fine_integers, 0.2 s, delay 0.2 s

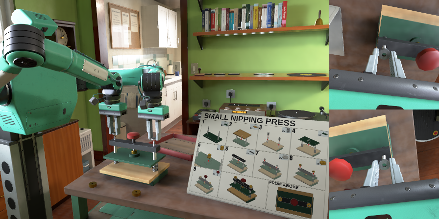R 447 63 173, 1 0 -100, -100 -1 -1, 23. L 638 67 174, 0 1 -100, -100 -1 0, 23. Base. Camera 1148 -758 483, -48 85 -21, 88 48 -3
44746,6280,17342,-22308,22033,-87,2304,63764,6750,17401,-22317,22004,189,2307,0,0,0

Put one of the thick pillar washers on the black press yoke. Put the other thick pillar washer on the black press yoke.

44696,5751,15936,-22326,22035,-100,1819,63822,6326,15973,-22312,21996,174,1857,3,7,4
